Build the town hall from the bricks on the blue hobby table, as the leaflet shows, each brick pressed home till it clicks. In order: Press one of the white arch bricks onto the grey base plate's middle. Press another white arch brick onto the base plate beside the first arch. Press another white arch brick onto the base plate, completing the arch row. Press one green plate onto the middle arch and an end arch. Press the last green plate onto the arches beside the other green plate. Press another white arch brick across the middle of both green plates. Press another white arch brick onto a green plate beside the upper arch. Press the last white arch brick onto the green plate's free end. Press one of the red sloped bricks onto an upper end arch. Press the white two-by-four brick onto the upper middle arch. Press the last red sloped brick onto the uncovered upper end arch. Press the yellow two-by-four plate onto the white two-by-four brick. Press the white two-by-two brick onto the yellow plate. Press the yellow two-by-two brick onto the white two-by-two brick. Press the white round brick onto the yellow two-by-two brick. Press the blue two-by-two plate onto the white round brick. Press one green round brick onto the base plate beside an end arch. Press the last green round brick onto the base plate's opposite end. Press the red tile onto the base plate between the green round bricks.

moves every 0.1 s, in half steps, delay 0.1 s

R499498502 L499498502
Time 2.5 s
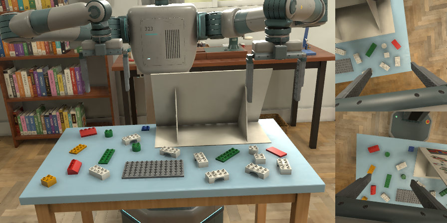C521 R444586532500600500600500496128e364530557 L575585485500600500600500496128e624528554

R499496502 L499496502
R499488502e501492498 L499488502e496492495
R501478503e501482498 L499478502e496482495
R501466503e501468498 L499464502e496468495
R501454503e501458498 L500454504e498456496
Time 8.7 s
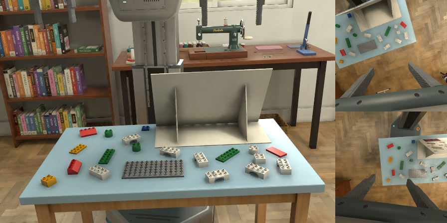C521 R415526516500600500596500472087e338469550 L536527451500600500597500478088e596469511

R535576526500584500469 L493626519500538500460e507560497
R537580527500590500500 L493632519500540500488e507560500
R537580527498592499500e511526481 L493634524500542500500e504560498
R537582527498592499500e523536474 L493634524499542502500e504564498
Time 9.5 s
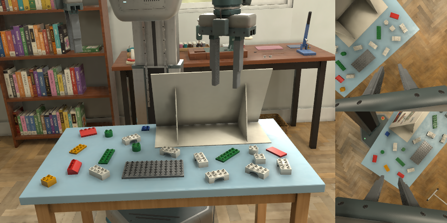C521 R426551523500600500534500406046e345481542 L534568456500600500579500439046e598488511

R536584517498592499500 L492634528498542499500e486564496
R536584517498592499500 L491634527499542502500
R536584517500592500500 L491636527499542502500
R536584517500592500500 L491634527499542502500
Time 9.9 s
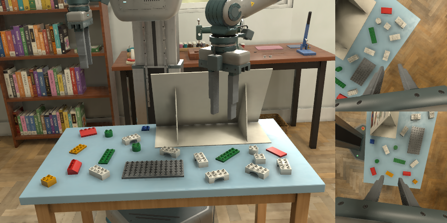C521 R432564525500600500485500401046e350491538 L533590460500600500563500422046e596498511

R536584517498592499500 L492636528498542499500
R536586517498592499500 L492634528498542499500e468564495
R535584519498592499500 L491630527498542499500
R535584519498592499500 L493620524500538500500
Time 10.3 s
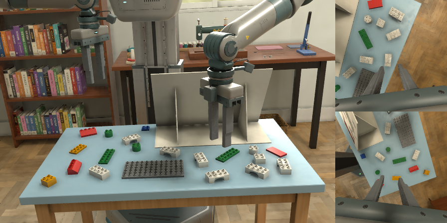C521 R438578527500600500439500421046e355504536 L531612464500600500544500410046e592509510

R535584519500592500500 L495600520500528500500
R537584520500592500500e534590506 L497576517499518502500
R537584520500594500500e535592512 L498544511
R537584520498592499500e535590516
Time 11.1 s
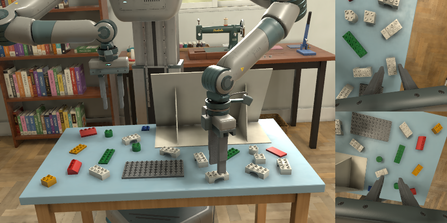C521 R449605533500600500400500509046e366533541 L531629467500600500529500404046e589517511

R537582520500592500500
R536582522499592502500
R536580522497588501500e539586547
R534576521497584501500e537578546
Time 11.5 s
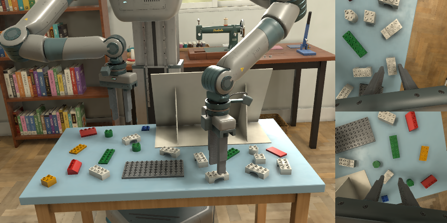C521 R455618536500600501417499555046e373548548 L531629467500600500529500404046e589517511

R527564517498570499500
R519548514498554499500
R511528509500534500500
hold
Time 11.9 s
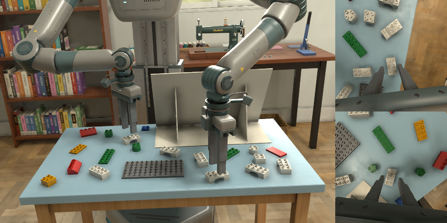C521 R460628538500600500443500582046e377557553 L531629467499600500529500404046e589517511

hold
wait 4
L498496503
R498498503 L498494503
hold
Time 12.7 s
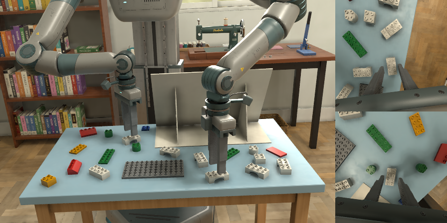C521 R460629538500600501447499585046e377558554 L530629467499600500529500404046e589517511

hold
hold
hold
R499498502 L497516501
L498532499500502500500
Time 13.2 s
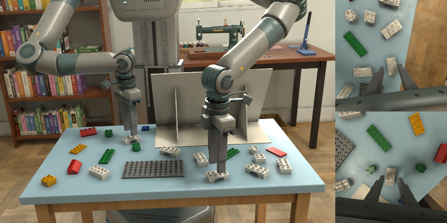C521 R460629538500600501447499585046e377558554 L530629467500600500529500404046e589517511

L498542499
L498538499
hold
hold
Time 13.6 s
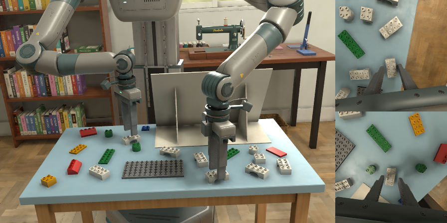C521 R460629538500600501447499585046e377558554 L530635467499600500528501404046e586521511

L499502502
hold
L499498502498500499460
L499498502498500499460
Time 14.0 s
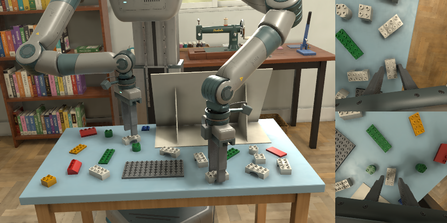C521 R460629538500600501447499585046e377558554 L530636467499600500528500404046e586521511

L499498502500500500465
hold
hold
hold
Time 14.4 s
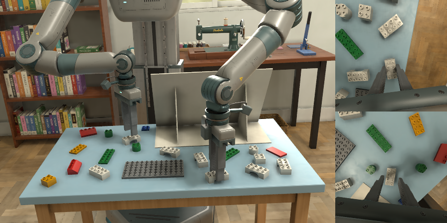C521 R460629538500600501447499585046e377558554 L530636467499600500528500404031e586521511

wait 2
L495492504
L492482505
L476472509498504499500
L452466513498508499500
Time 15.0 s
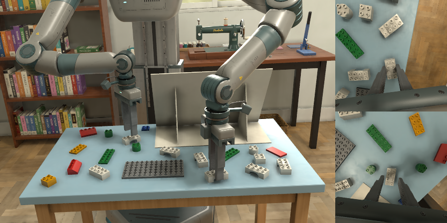C521 R460629538500600501447499585046e377558554 L529635467499600500527500404031e586520511

L424464521501514498500e460484473
L402460527501518498500
L385460531501520498500
L375462532500522500500
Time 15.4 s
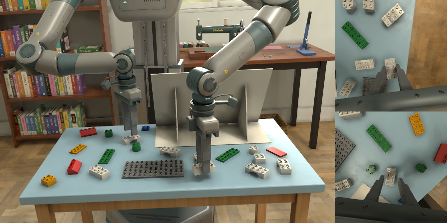C521 R460629538500600501447499585046e377557554 L516629470500600500519500402031e580518507

L372472537500524500500
L372486541500524500500
L378502547500524500500e409518477
L389518552500522500500e410524483
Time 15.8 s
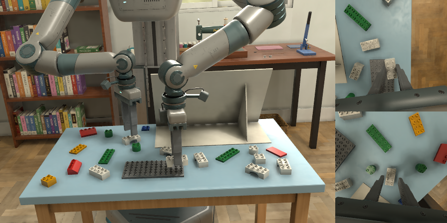C521 R460629538500600501447499585046e377557554 L496626476500600500507500400031e567520502

L406526550499518502500
L428528545499512502500
L452522532499508502500
L474512519
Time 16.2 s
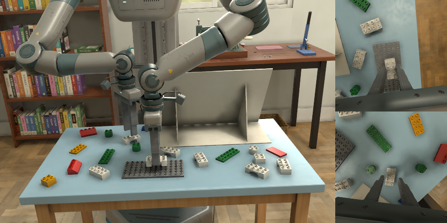C521 R460629538500600501447499585046e377557554 L483631483500600500498500400031e557523501

L489504510
hold
hold
hold
L502502501
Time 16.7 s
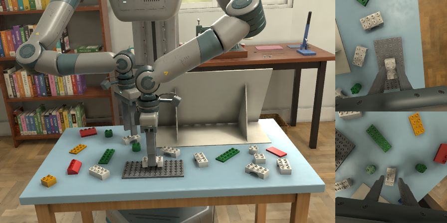C521 R460629538500600501447499585046e377557554 L482631484500600500497500400031e556524501

L502508501
L502512501
L502516501
L502516501
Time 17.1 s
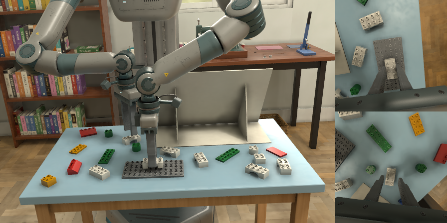C521 R460629538500600501447499585046e377557554 L482633484500600500497500400031e555525502

L501518503
L501516503
L501518503
L501516503
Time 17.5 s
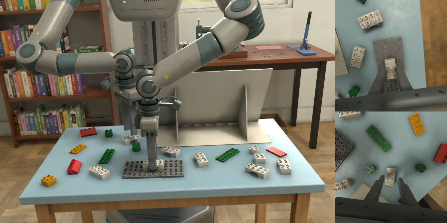C521 R460629539500600500447500585046e377557554 L482635484500600500497500400031e555526502

hold
L501506503
L501500503
hold
hold
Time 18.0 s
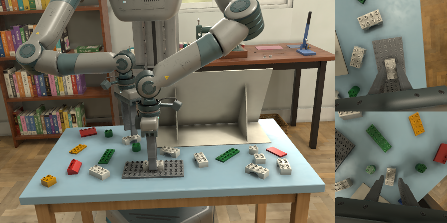C521 R460629538500600501447499585046e377557554 L482635484500600500497500400031e555526502

hold
R500514500 L501498503500500500510
R499530497498502499500
R499540497
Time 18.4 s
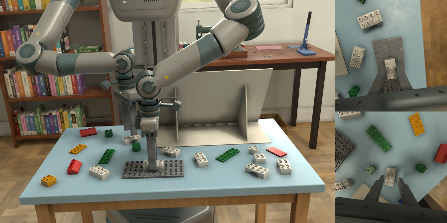C521 R460630538500600501447499585046e377558555 L483635484500600500497500400041e555527502

R499538497 L499494502
L499480502
L503464502
L526460500500504500500
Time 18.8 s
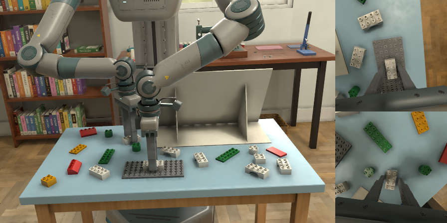C521 R460636538500600500448500585046e378560556 L482634484500600500497500400041e556525502

R501500503500500500460 L552462499500510500505e547464496
R501500503500500500460 L588466495500520500500
R501500503500500500468 L613464492500530500500
L635464491501538498500
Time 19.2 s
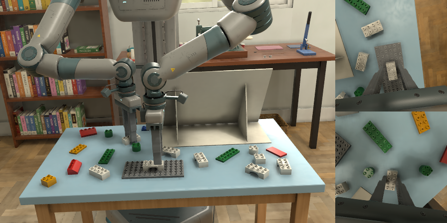C521 R460636538500600500448500585031e378560556 L491628483500600499491499400046e566519502

L644462487501542498500
L648466485500542500500
R500496500 L648470480500542500500e606448537
R499484497 L648482476500544500500
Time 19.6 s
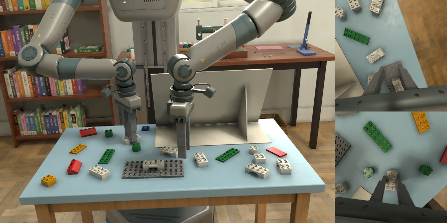C521 R460636538500600500448500585031e378560556 L513622481500600500469499405046e585511507

R501470491 L646494472500544500500
R502454471500504500500 L646510472501544498500
R503444448500508500500e510468461 L645522474501542498500
R506438417500522500500 L641530476500542500500
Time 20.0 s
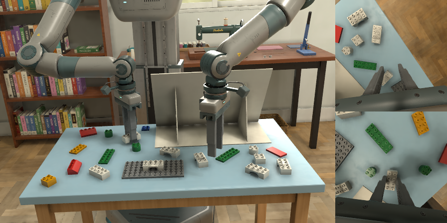C521 R460631535500600500448500586031e378557554 L536622476500600500448500415046e598507514

R511436394500534500500 L635534479500540500500
R516446378500544500500 L613530484498532499500
R518458370499548502500 L586524489498524499500
R521480365499550502500 L550514495
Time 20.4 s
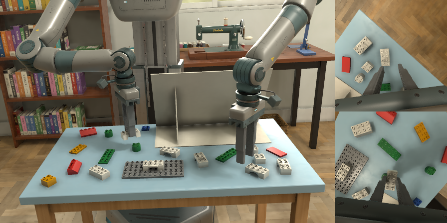C521 R462622519500600501464499593031e383553546 L557627473499600500432500427046e605507520

R522500364497550501500
R517520368498548499500
R512530376498544499500 L502498501
R506530398498534499500
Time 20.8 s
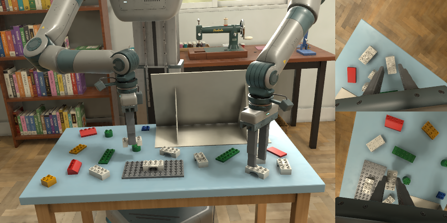C521 R466623497500600501490499600031e394551540 L561629472499600500429500430046e606508521

R503526422497522501500
R500516453
hold
hold
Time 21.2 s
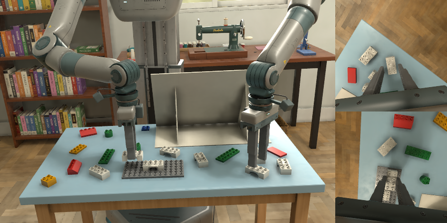C521 R467627485500600501503499600031e400550538 L561629472500600500429500430046e606508521

R497500501498500499500
hold
hold
R497508501
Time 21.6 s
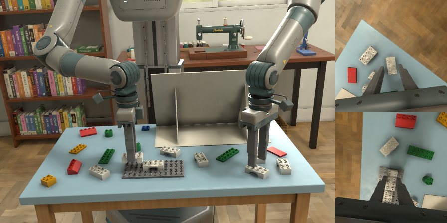C521 R466627485500600500503500600031e400550538 L561629472500600500429500430046e606508521

R498516499
R498522499
R500524500
R499522502
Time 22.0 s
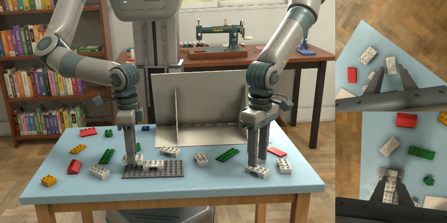C521 R466630484500600500503500600031e401551538 L561629472500600500429500430046e606508521

R501518503
R501514503
R501514503
R499514502
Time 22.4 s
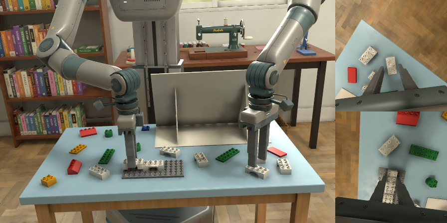C521 R466633484500600500503500600031e402552539 L561629472500600500429500430046e606508521

R499516502
R499518502
R499520502
R499516502
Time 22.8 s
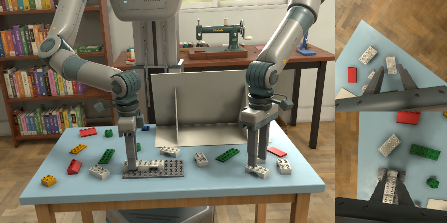C521 R467634484500600500503500600031e403552539 L561629472500600500429500430046e606508521

hold
R499510502
R499504502
R499502502
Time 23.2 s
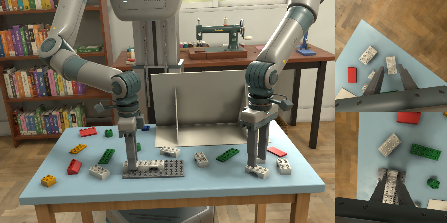C521 R467634484500600500503500600031e403552539 L561629472500600500429500430046e606508521

hold
hold
hold
R496502502500500500510 L499514502e486506489
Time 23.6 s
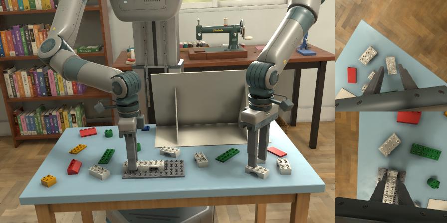C521 R467634484500600500503500600031e403552539 L561629472500600500429500430046e606508521

L500530500
L499540497
R498494503 L498536499
R498480503e494488491 L499524502
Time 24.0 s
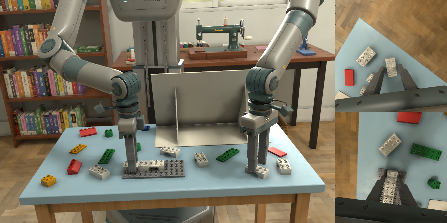C521 R467635484500600501503499600041e403552539 L562634471500600500429500430046e604510520

R497466505
R489462514
R478466529500502500500 L499500502500500500460
R458472549500506500500 L499498502500500500460
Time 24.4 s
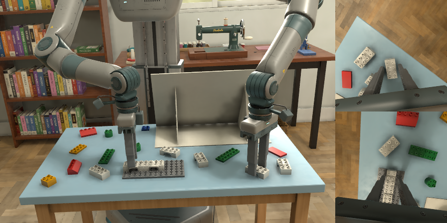C521 R465630486500600500503500600041e399551538 L561636471500600500429500430046e603511519

R438474567500508500540 L499498502500500500460
R421478580500510500540 L499496502500500500490
R410486586500512500540 L499496502500500500490
R408498585501512498536 L499496502498500499490
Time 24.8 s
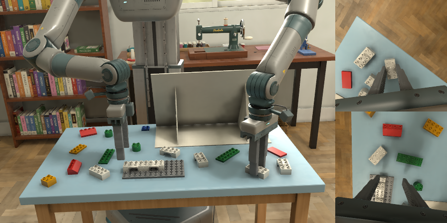C521 R455626496500600499508501600082e385553545 L561636471499600500429500430031e603511519

R415510582501510498500 L498496503
R429514567502508501500 L493488503
R447514552 L485478502500496500500
R469508532 L462472500500488500500
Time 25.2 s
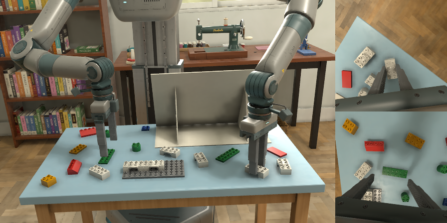C521 R443628507500600500513500599109e372555554 L561635471500600500429500430031e603511519

L437470499500478500500
L407468502500468500500
L387466504500460500500e446498458
L373466512500456500500
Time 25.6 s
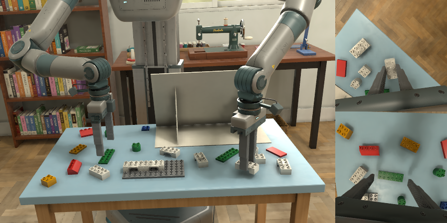C521 R441629509500600500513500599109e370555556 L549630471500600500440500420031e599510516

L369470519500456500500
L367476529500454500500
R499498502 L368480536502454501500
L369488542502452501500
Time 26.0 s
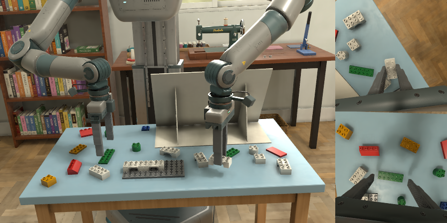C521 R441629509500600500513500599109e370555556 L529627475500600500462500408031e590511510

L369494542500454500500e420526465
L375500541500456500500e415528467
L380502535500458500500
L401504528500464500500
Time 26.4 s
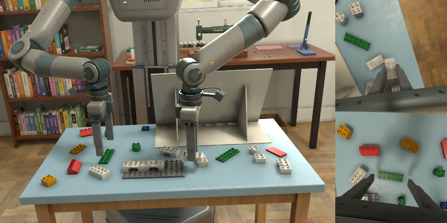C521 R441629509499600500513500599109e370555556 L509626481500600500485500401031e578515505

L424504521500472500500
L455502512
L479500508
hold
